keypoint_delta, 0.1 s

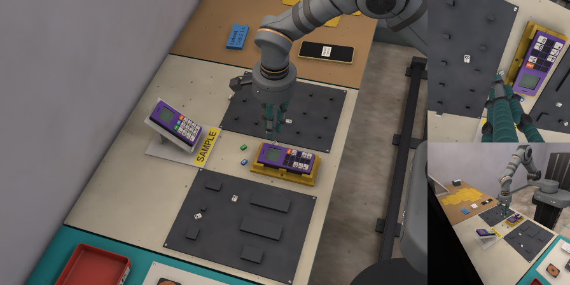R 79 995 884, -1 100 1, 65 2 -76, 19. Camera 1830, -5 76 65, 100 7 0

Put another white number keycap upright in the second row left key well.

R521494450513500500491500497
